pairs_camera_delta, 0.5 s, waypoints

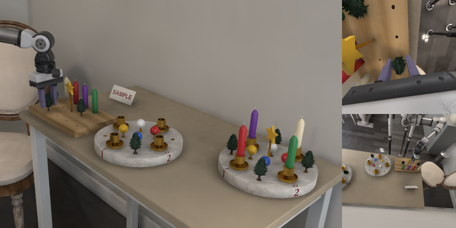R -444 -39 1446, -3 93 37, -60 28 -75, 36. Base. Camera 575, 5 -93 -37

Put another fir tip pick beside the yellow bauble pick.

position x=+22 y=-47 z=-36 rotation rx=+0.0 ry=+1.0 rz=+0.3 grip=-35
